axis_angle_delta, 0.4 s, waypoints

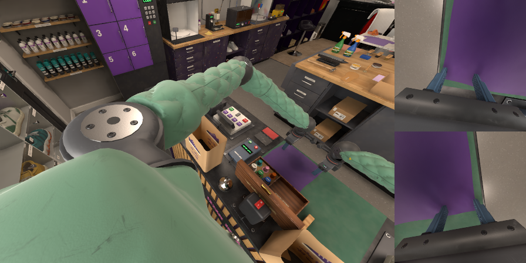R 887 -38 904, 0 0 -100, 100 -5 0, 60. L 897 164 904, 1 0 -100, -100 5 -1, 60. Base. Head 55 50. Camera 115 64 1696, 36 53 -77, 82 -57 -1

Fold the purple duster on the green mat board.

right position: 0.0 0.1 -0.2
left position: 0.0 0.1 -0.3; rotation: -0.25 -0.93 0.27 0.1
